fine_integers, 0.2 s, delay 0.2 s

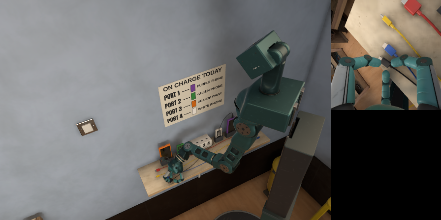R 464 115 9, 14 39 -91, -31 -86 -41, 26, tips 0 -21 136, 19 11 137, -19 11 136. Base. Camera -116 713 1285, 51 -57 -65, -81 -58 -12
46373,11535,893,-26794,4675,-1036,2625,0,-2107,13623,1867,1078,13653,-1874,1082,13607,0,0,0

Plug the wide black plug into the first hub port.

46477,11950,436,-26776,4677,-1026,2658,0,-2169,13617,1889,1102,13670,-1950,1122,13617,2,1,0
